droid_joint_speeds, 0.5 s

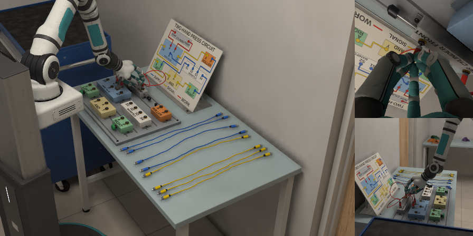R joints -24 48 113 -123 33 86, 650 136 100, 69 -20 -70, 47 86 22, 7, tips 0 -12 147, 12 -4 148, 8 10 147, -6 8 146, -10 -3 147. Torso joints 793. Base. Camera -770 -1561 1346, 58 59 -55, 71 -70 0

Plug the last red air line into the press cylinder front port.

[0.01, -0.01, -0.01, 0.05, -0.06, -0.06, 1.00, 0.000, 0.000, 0.000, 0.000, 0.000, 0.000, 0.000, 0.000, 0.000, 0.000, 0.000, 0.000, 0.000, 0.000, 0.000, 0.000, 0.000, 0.000, 0.000]
